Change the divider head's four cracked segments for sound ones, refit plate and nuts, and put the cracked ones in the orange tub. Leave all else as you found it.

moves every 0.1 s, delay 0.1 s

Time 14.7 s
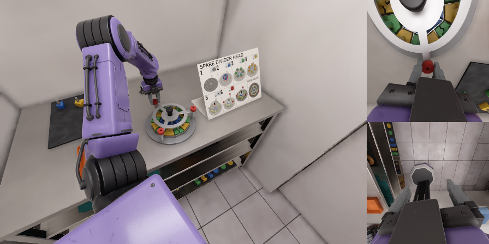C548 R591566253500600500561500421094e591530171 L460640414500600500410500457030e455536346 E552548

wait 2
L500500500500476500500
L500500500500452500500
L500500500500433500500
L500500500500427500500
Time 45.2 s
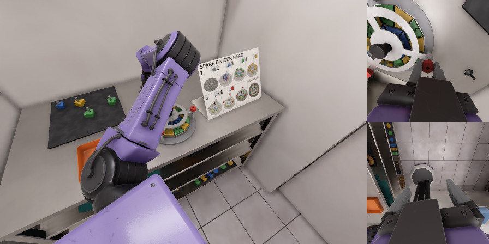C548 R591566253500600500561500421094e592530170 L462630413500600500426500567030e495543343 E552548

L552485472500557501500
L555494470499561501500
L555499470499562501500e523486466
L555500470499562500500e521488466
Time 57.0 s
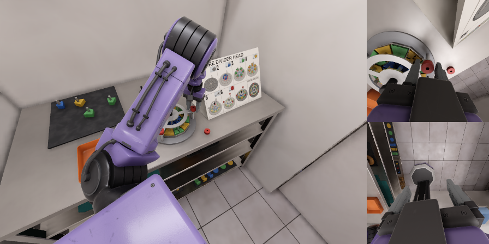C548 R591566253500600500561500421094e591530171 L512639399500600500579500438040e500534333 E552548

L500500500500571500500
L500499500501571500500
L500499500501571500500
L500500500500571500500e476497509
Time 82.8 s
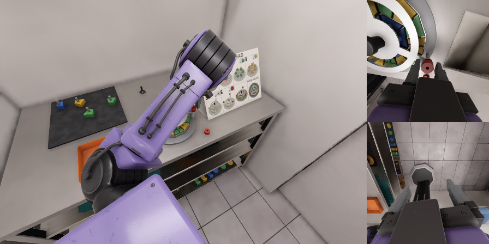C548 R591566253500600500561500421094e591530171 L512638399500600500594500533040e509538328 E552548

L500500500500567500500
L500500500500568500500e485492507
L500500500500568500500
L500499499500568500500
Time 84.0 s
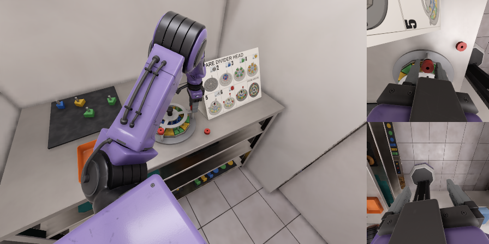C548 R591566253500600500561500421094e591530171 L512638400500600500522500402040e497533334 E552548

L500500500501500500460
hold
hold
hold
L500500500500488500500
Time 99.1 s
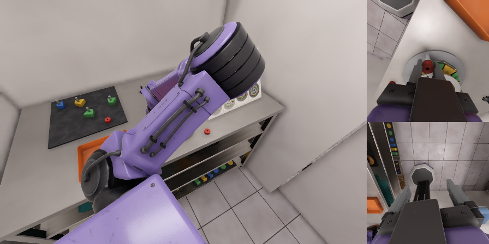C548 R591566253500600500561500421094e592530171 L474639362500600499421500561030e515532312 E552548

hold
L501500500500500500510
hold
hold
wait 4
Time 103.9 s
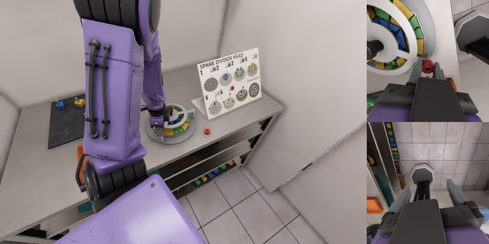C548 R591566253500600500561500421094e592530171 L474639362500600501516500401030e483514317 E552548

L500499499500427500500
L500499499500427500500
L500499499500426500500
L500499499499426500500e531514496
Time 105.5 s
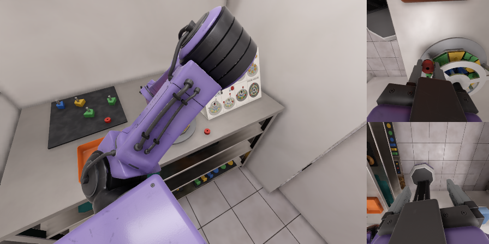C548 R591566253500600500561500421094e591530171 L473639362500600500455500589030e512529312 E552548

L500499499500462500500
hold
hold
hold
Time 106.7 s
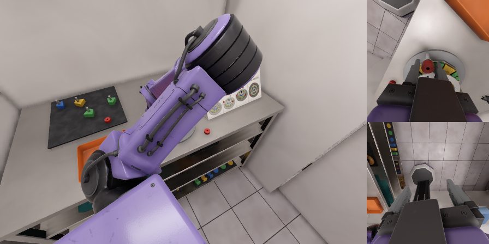C548 R591566253500600500561500421094e591530171 L473639362500600500426500567040e512529312 E552548

L500499500500569501500
L500499500500573501500e490493502
L500500500500574500500
L500500500500574500500e489492503
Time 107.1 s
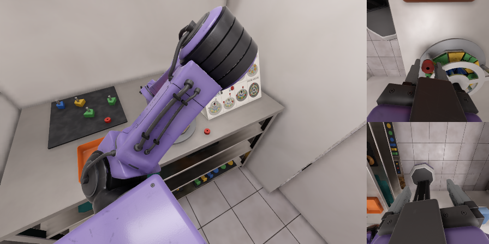C548 R591566253500600500561500421094e591530171 L474639362500600500494500600040e510527312 E552548

L500500500500574500500
L500500500500574500500
L500500500500574500500e483489503
L500500500500574500500
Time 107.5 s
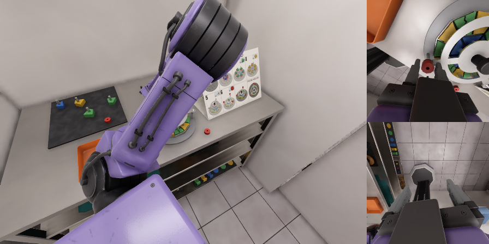C548 R591566253500600500561500421094e591530171 L473639362500600500572500570040e504523314 E552548

L500500500500574500500
L500500500500574501500
L500500500500574501500e477488503
L500500500500574500500
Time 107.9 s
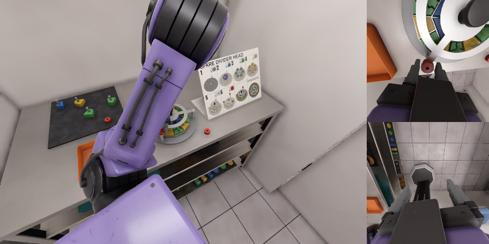C548 R591566253500600500561500421094e591530171 L474639362500600500600500491040e497518315 E552548

L500499500500574500500
L500499500500574500500e471489504
L500500500500574500500
L500500500500574500500
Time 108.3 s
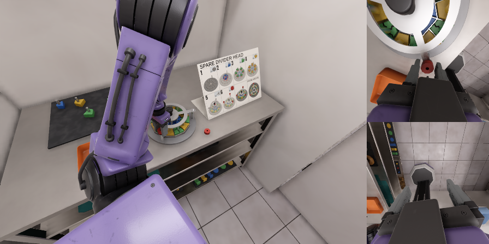C548 R591566253500600500561500421094e591530171 L474639362500600500558500418040e487515316 E552548

L500500500500574500500e469493504
L500500500501573500500
L500500500501573500500
L500500500500573500500
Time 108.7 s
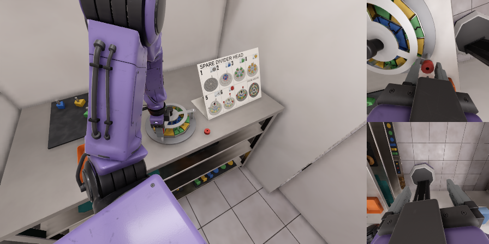C548 R591566253500600500561500421094e591530171 L473639362500600500476500403040e476513318 E552548

L500500500500574500500e469498504
L500500500500561500500
L500500500500538500500
L500500500500516500460
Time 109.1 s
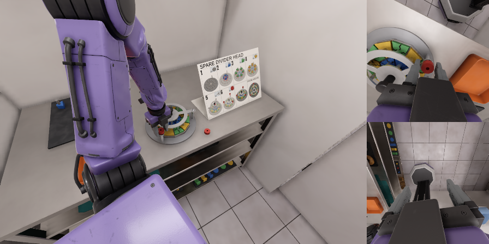C548 R591566253500600500561500421094e592530171 L474639362500600500414500449040e467512319 E552548

hold
hold
hold
L500500500500487500500
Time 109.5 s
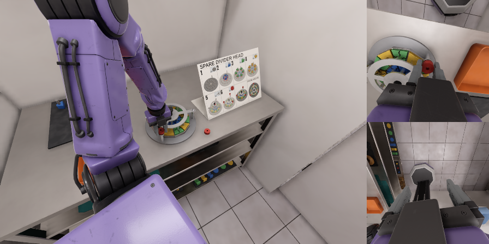C548 R591566253500600500561500421094e591530171 L473639362500600500410500456031e466512319 E552548

L500500500500464500500
L500499500500443500500
L500499500500431500500
L500499500500427501500e536503495
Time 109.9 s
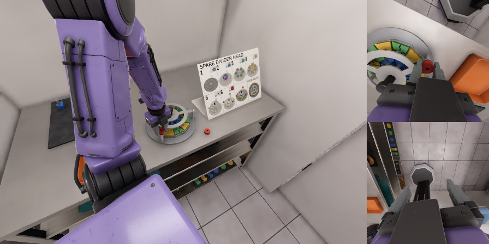C548 R591566253500600500561500421094e591530171 L473639362501600500436500423031e472512318 E552548

L500499500500426501500
L500499500500426501500
L500499500500426501500e537508494
L500499500500426501500
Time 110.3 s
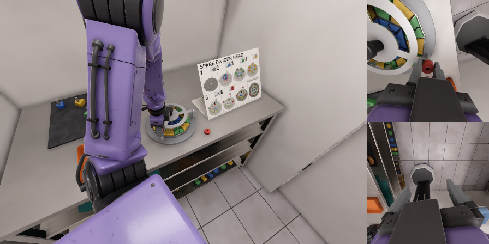C548 R591566253500600500561500421094e592530171 L474639362501600500506500400031e481513317 E552548

L500499499500427500500e537511494
L500499499500427500500
L500499499500427500500
L500499499499426500500
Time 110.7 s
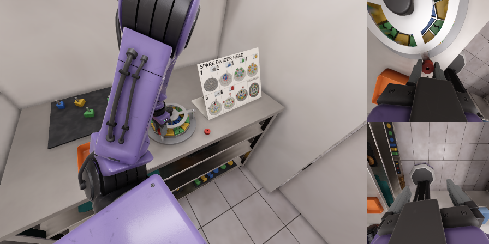C548 R591566253500600500561500421094e592530170 L474639362500600501585500448031e495518315 E552548

L500499499499426500500e528514496
L500499499499426500500
L500499499500426500500
L500499499500426500500e520513496
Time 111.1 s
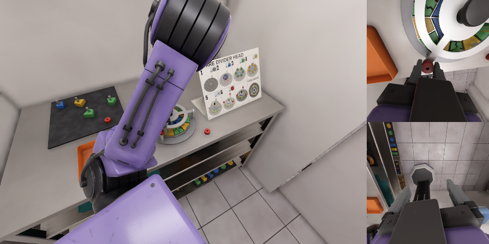C548 R591566253500600500561500421094e592530170 L473639362500600500595500531031e503522313 E552548

L500499499500426500500
L501499499500426500500
L501499499500426500500e515512497
L501499499500426500500
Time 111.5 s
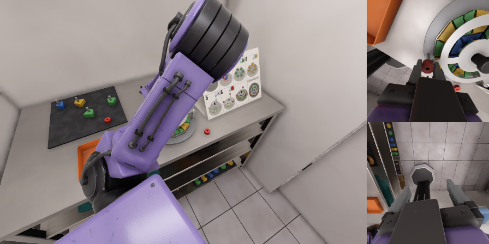C548 R591566253500600500561500421094e591530170 L473639362500600500548500587031e508525313 E552548

L501499499500426500500e513511498
L501499500500426500500
L501499500500426500500e510509498
L501499500500439500500
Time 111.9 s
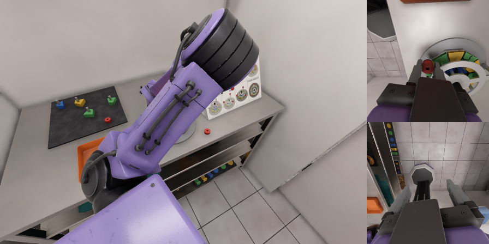C548 R591566253500600500561500421094e592530171 L474639362500600500455500589031e513529312 E552548

L501499500500462500500
L501499500500483500500
hold
hold
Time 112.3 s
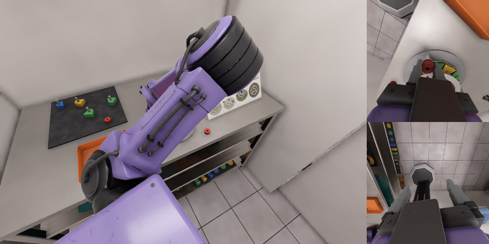C548 R591566253500600500561500421094e592530171 L474639362500600500421500562031e514530311 E552548

hold
L501499500500501500510
L501499500500501500509
hold
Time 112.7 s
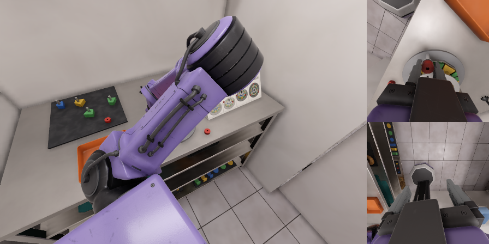C548 R591566253500600500561500421094e591530171 L474639362500600500421500561041e514530311 E552548

hold
L499500500500504500500
L499500500500524500500e498499501
L499500500500547500500
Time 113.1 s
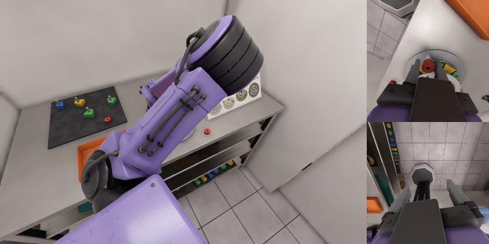C548 R591566253500600500561500421094e591530171 L474639362500600500426500567040e513530311 E552548

L500500500500564500500e493494502
L500500500500571500500
L500500500500574500500e491492502
L500500500500574500500
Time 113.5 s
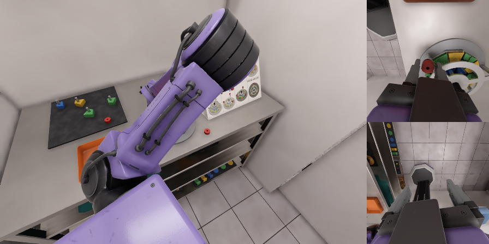C548 R591566253500600500561500421094e591530171 L474639362500600500494500600040e510527312 E552548

L500500499500574500500e489491502
L500500500500574500500
L500500500500574500500
L500500500500574500500e483489503
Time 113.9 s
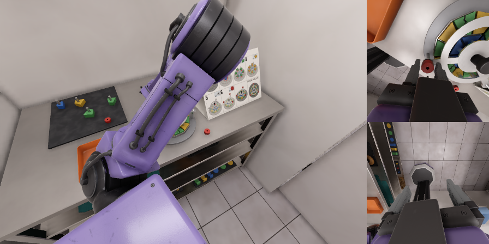C548 R591567253500600500561500421094e591530171 L473639362500600500572500570040e506524313 E552548

L500500500500574500500
L500500500500574501500
L500500500500574501500e478488503
L500500500500574500500
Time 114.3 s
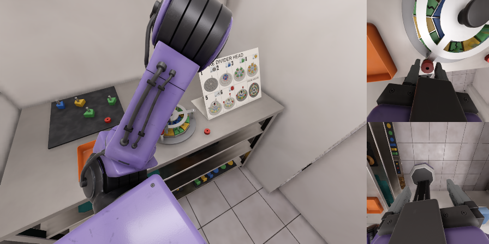C548 R591566253500600500561500421094e591530171 L474639362500600500600500491040e499520314 E552548

L500500500500574500500
L500499500500574500500e472489504
L500499500500574500500
L500500500500574500500
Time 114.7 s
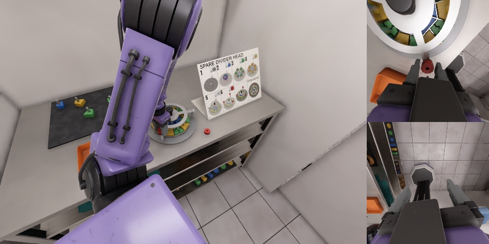C548 R591566253500600500561500421094e592530171 L474639362500600500558500419040e490516316 E552548

L500500500500574500500
L500500500500574500500e470493504
L500500500501574500500
L500500500501573500500
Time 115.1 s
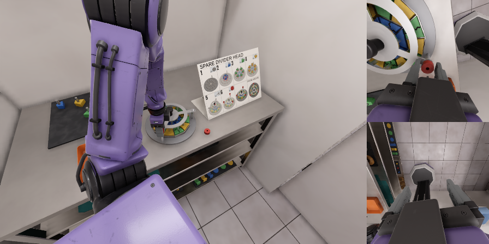C548 R591566253500600500561500421094e592530171 L474639362500600500475500403040e479513317 E552548

L500500499501573500500
L500500500500569500500
L500500500500550500500e480499502
L500500500500527500461
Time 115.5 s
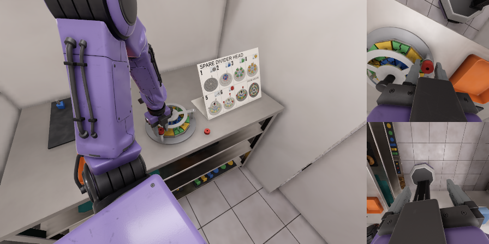C548 R591566253500600500561500421094e591530171 L473639362500600500417500444040e470512319 E552548

hold
hold
hold
L500499500500496500500
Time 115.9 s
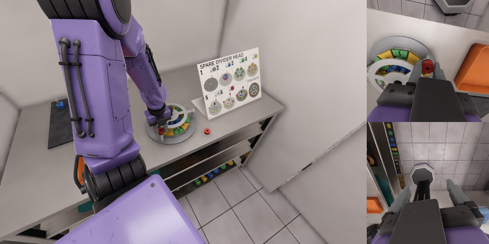C548 R591566253500600500561500421094e591530171 L473639362500600500410500457031e467512319 E552548

L500499500500476500500
L500499500500453500500
L500499500500435501500
L500499500500428501500
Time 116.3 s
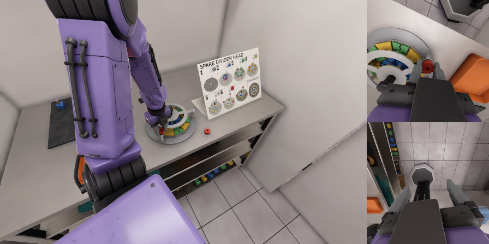C548 R591566253500600500561500421094e591530171 L473639362501600500436500424031e472512318 E552548

L500499500500426501500e537505495
L500499500500426500500
L500499500500426500500e538508495
L500499500500426500500
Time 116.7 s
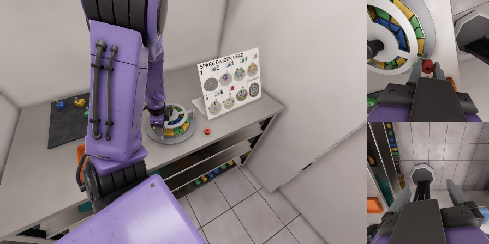C548 R591566253500600500561500421094e591530171 L474639362501600500516500401031e484514316 E552548

L500499499500427500500
L500499499499427500500
L500499499499426500500e532513495
L500499499499426500500
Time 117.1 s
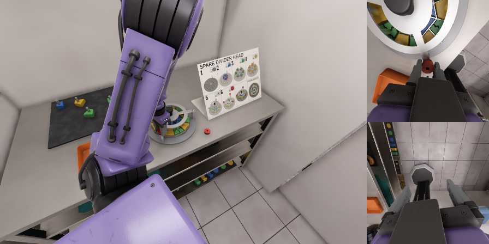C548 R591566253500600500561500421094e592530170 L474639362500600500585500448031e494517315 E552548

L500499499499426500500
L500499499500426500500e525514496
L500499499500426500500
L500499499500426500500e521514496
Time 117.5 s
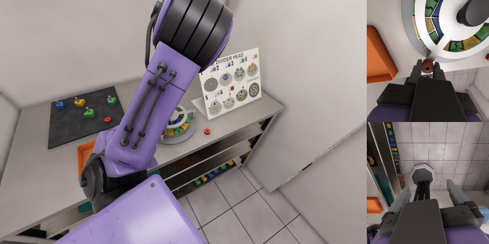C548 R591566253500600500561500421094e592530170 L473639362500600500595500531031e503522313 E552548

L500499499500426500500
L500499499500426500500e517512497
L501499499500426500500
L501499500500426500500e513511498
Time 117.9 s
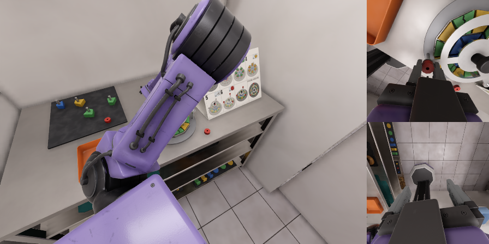C548 R591566253500600500561500421094e591530170 L473639362500600500548500588031e508525312 E552548

L501499500500426500500
L501499500500426500500e511510498
L501499500500426500500
L500499500501430500500e509508498
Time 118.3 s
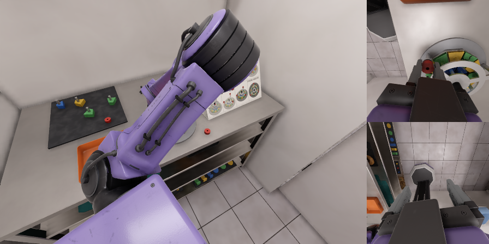C548 R591566253500600500561500421094e592530171 L474638362500600499455500589031e513529312 E552548

L500499500501450500500
hold
L500499500500491500500
hold
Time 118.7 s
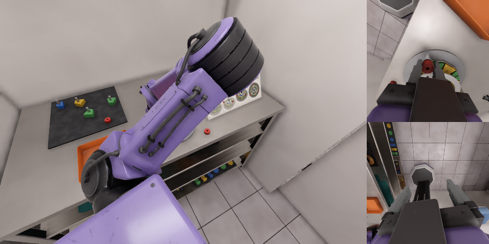C548 R591566253500600500561500421094e591530171 L473639362500600500421500562031e514530311 E552548

hold
hold
L501499500500500500510
L501499500500500500508
hold
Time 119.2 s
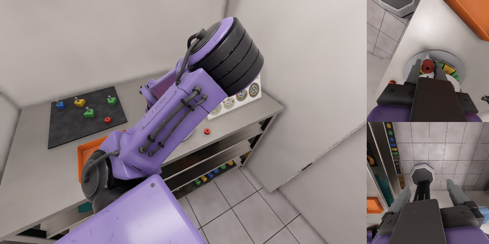C548 R591566253500600500561500421094e591530171 L473638362500600500421500562041e514530312 E552548

hold
L499500500500513500500
L499500500500535500500e497497500
L500500500500557500500
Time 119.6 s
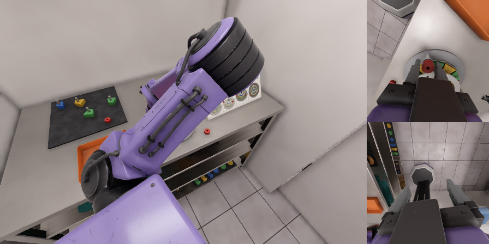C548 R591566253500600500561500421094e591530171 L474638362500600500426500567039e513530312 E552548

L500500499500569500500e493494501
L500500500500573500500
L500500499500574500500e491492502
L500500500500574500500
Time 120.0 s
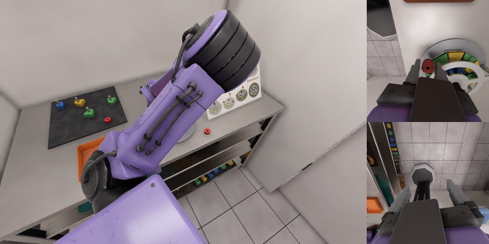C548 R591566253500600500561500421094e591530171 L473638362500600500494500600039e511527312 E552548

L500500500500574500500e488491502
L500500500500574500500
L500500500500574500500e485490502
L500500500500574500500
